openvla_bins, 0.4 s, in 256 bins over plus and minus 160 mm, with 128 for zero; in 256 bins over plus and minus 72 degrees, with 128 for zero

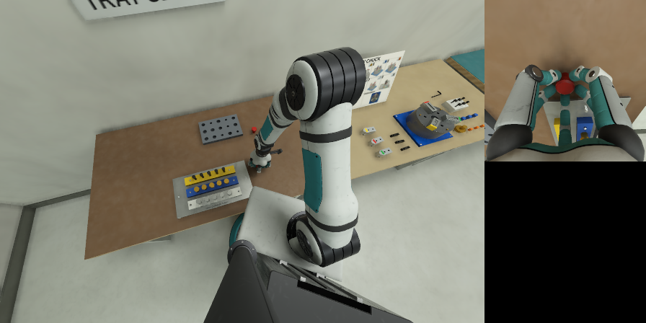R 93 17 909, 0 41 91, -66 68 -31, 34, tips 0 -24 147, 23 -7 147, 15 21 147, -15 20 147, -24 -8 147. Base. Head 18 66. Camera 875, 0 -41 -91

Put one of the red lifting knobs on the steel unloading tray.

127 129 130 128 128 128 19 128 141 121 109 133 116 117 113 117 139 113 117 146 134 117 128 128 128 128 128
